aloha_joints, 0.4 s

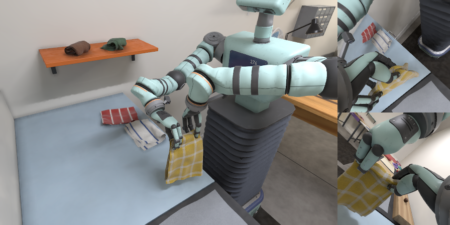R joints 73 4 -19 53 104 -86 -29, 568 129 996, -1 40 -92, 0 92 40, 1, tips 14 35 103, 17 49 105, 3 48 104. L joints 107 56 -93 96 136 -78 -12, 487 128 999, 0 40 -92, 0 92 40, 0, tips 14 -35 102, 18 -49 104, 4 -48 104. Torso joints 235. Base. Camera 864 502 1414, -49 -69 -53, -83 56 3
[1.861, 0.977, -1.629, 1.679, 2.368, -1.358, -0.203, 0.01, 0.014, -0.035, 0.102, 0.018, -0.049, 0.104, 0.004, -0.048, 0.104, 1.280, 0.075, -0.338, 0.934, 1.810, -1.494, -0.510, 0.02, 0.014, 0.035, 0.103, 0.017, 0.049, 0.105, 0.003, 0.048, 0.104, 0.235, 0.000, 0.000, 0.000]

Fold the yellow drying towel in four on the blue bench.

[1.861, 0.976, -1.629, 1.677, 2.369, -1.358, -0.203, 0.00, 0.015, -0.048, 0.097, 0.017, -0.040, 0.101, 0.004, -0.044, 0.102, 1.280, 0.075, -0.337, 0.933, 1.810, -1.494, -0.510, 0.00, 0.015, 0.048, 0.097, 0.017, 0.038, 0.100, 0.003, 0.045, 0.102, 0.235, 0.000, 0.000, 0.000]
